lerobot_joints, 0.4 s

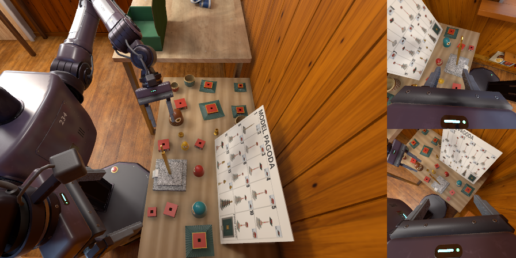R joints 16 141 30 113 -50 67 -61, 382 -182 468, 30 35 -89, 73 -68 -2, 110. L joints -9 113 32 139 -41 28 -81, 388 120 265, 26 -58 -77, -94 -33 -8, 54. Torso joints 614. Base. Camera 528 -244 819, -5 52 -85, 100 8 -1
{"right_j1.pos": 16.1, "right_j2.pos": 140.5, "right_j3.pos": 29.5, "right_j4.pos": 112.9, "right_j5.pos": -49.8, "right_j6.pos": 66.6, "right_j7.pos": -61.4, "right_grip.pos": 100, "left_j1.pos": -8.7, "left_j2.pos": 112.7, "left_j3.pos": 32.4, "left_j4.pos": 138.8, "left_j5.pos": -41.1, "left_j6.pos": 28.1, "left_j7.pos": -80.8, "left_grip.pos": 49, "t1.pos": 614.0, "forward.pos": 0.0, "left.pos": 0.0, "turn_left.pos": 0.0}

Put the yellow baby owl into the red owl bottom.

{"right_j1.pos": 16.1, "right_j2.pos": 140.5, "right_j3.pos": 29.5, "right_j4.pos": 112.9, "right_j5.pos": -49.8, "right_j6.pos": 66.6, "right_j7.pos": -61.4, "right_grip.pos": 100, "left_j1.pos": -15.5, "left_j2.pos": 119.3, "left_j3.pos": 30.2, "left_j4.pos": 140.1, "left_j5.pos": -40.6, "left_j6.pos": 15.1, "left_j7.pos": -70.1, "left_grip.pos": 49, "t1.pos": 614.0, "forward.pos": 0.0, "left.pos": 0.1, "turn_left.pos": 0.0}
